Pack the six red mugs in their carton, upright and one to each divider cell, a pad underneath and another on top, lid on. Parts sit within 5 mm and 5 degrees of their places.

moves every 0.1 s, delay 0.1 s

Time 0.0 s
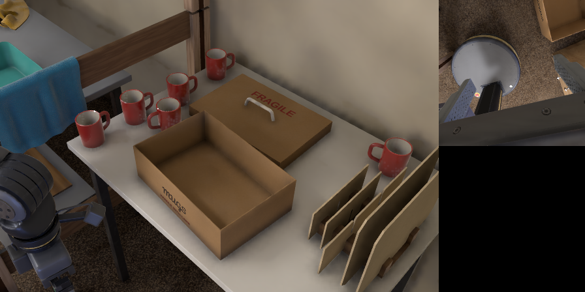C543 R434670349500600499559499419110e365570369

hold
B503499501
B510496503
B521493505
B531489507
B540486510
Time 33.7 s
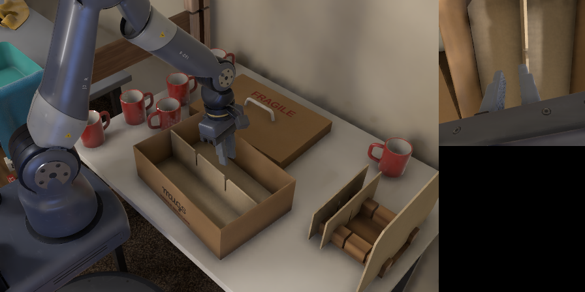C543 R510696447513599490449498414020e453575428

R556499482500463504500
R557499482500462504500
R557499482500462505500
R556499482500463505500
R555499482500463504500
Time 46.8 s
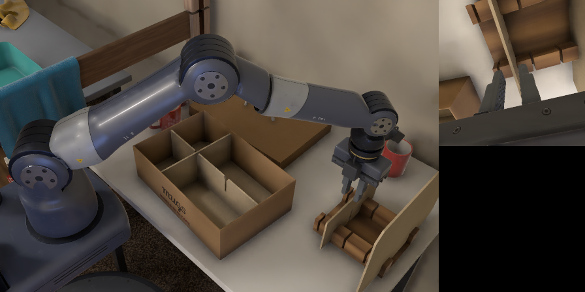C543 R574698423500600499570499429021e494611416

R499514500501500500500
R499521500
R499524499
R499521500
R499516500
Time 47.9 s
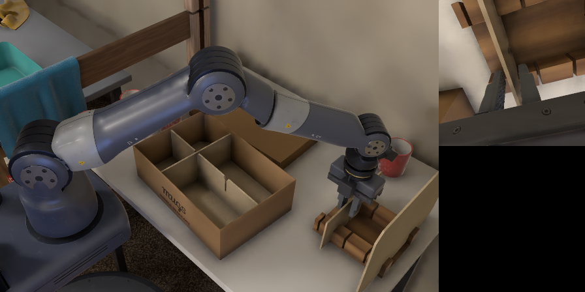C543 R574711423500600500571500429015e497617416

hold
R499500500
hold
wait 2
R499490500
R499480500
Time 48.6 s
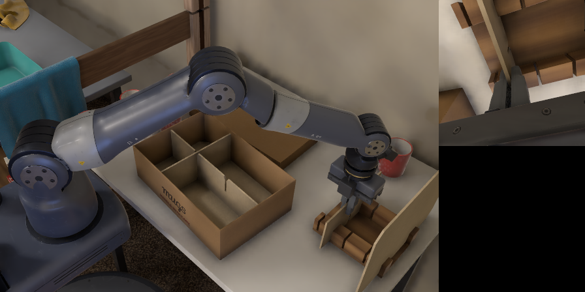C543 R574711423500600500571500429003e497616416

R500472500
R500467500
R499456499
R496447500
R484449503
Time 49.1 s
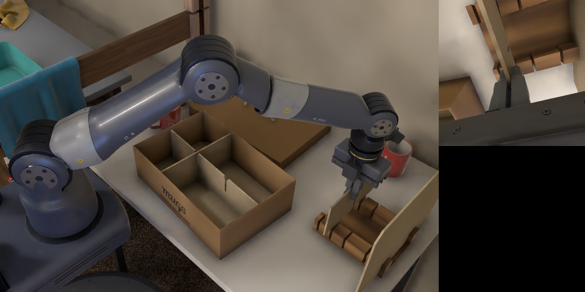C543 R573692423500600500570500429003e492607416

R470457506499501500500
R453472509499501501500
R443489511499502502500
R438498513499502502500
R438499512499502502500
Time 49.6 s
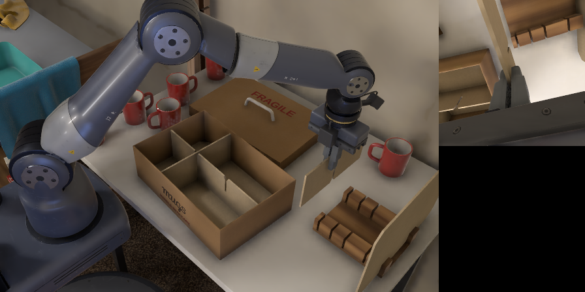C543 R552677427499600498569499427003e473586418

R439499512499502501500
R439499512499502501500
R439499513499502502500
R439499512499502502500
R444499511499502502500
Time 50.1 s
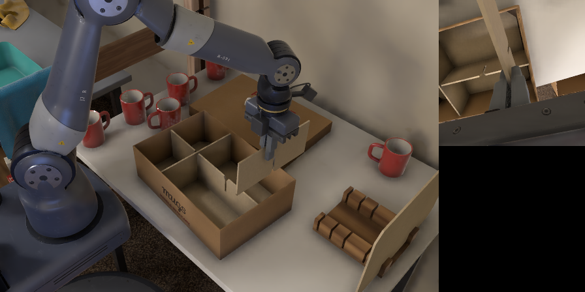C543 R519677434498600496566499425003e450572419

R450501510499502502500
R465505507
R479508504
R491506502
hold
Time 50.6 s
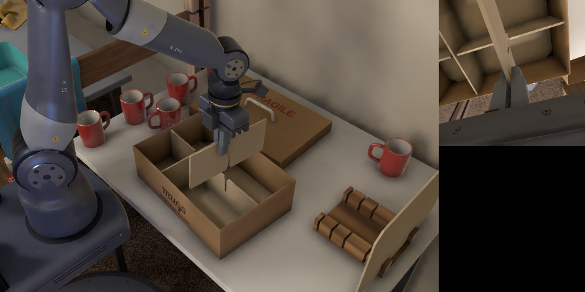C543 R499680438496600495565499424003e440569418

hold
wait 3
R501501499
hold
hold
hold
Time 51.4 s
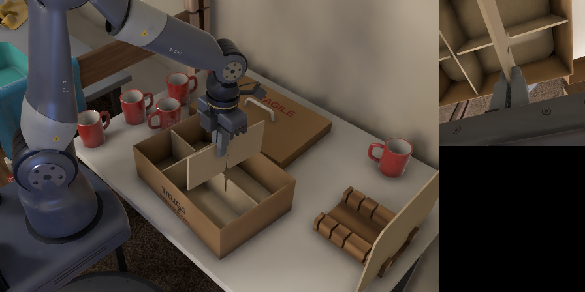C543 R499680438496600495565499424003e441569418

R500506500
R501513500500501500500
R502514500
R502512501
R500511501
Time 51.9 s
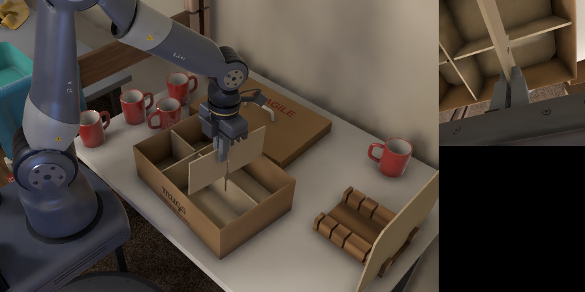C543 R500686438496600495564499423003e445570420

R499511499501500499500
R498513497503500497500
R496516496504500495500
R496518497
R498519499501500499500
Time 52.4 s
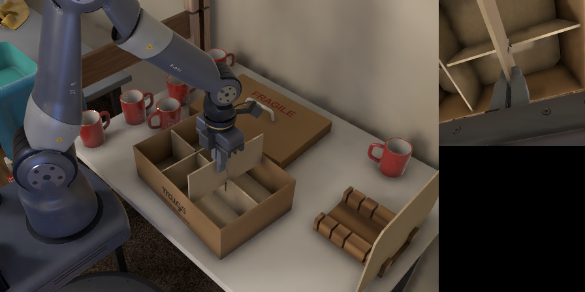C543 R499694437501600499564499423003e447571420

R500519500
R500517500
R500517500
R499517500
R500519499
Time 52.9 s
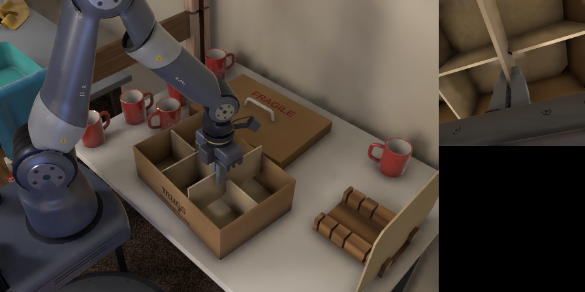C543 R499705438500600500564500423003e455575423

R500520499
R499517499
R499511500500500500515
R499506500
hold
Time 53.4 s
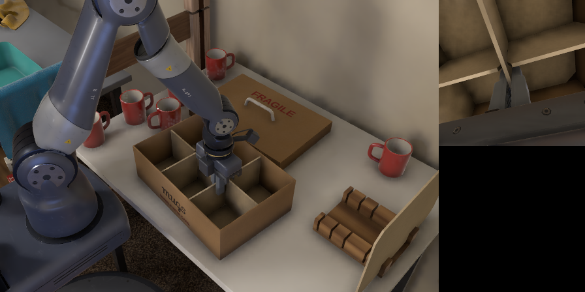C543 R499712437500600500564500423013e461579425

hold
hold
hold
hold
R500488500
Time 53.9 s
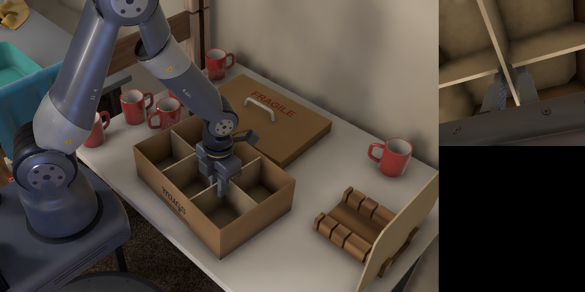C543 R499712437500600500564500423018e461579425

R500476500
R500465500
R499461503500497500540
R493470514500484500540
R487483527500470500540
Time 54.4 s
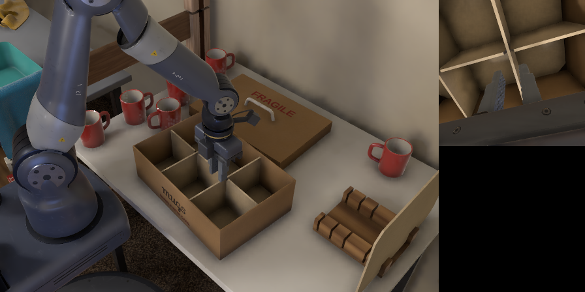C543 R497696440501600500571499430031e448572422

R484495536500461500540
R482502540500457500540
R481505541500456500536
R481504541500456500500
R481504540500455500500
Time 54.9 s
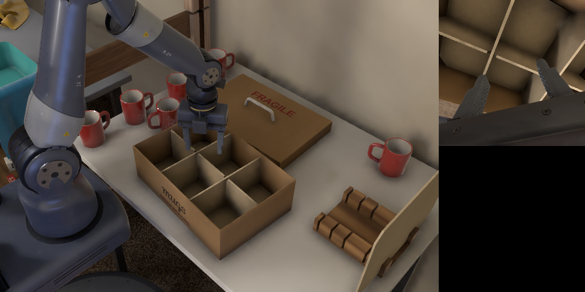C543 R488696461501600499600499502076e444572430

R481505540500455501500
R481505540501456501500
R481504540501456500500
R482504540500456500500
R481505541500455500500
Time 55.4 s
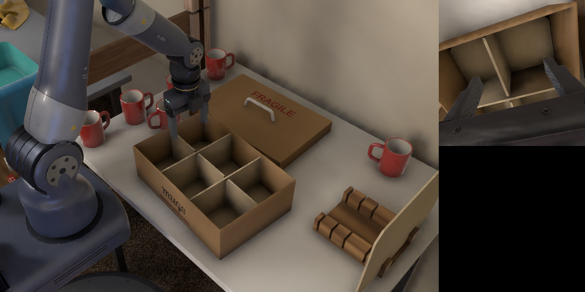C543 R477698484501600499565500576085e442575442

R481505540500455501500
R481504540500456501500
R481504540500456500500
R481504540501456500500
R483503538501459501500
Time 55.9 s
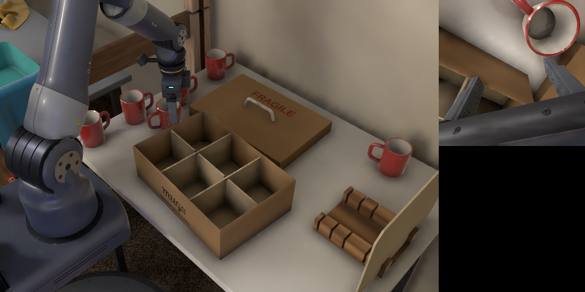C543 R467701506502600499487501599085e439581455

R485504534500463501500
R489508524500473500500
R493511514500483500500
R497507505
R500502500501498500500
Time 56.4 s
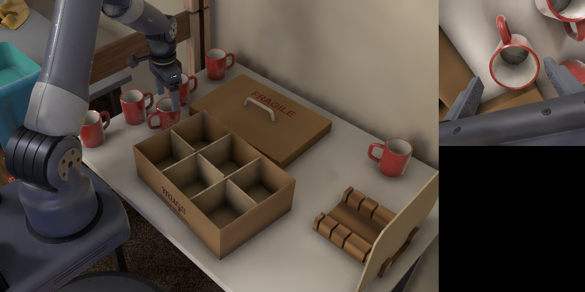C543 R461705518501600499446502584085e438587464

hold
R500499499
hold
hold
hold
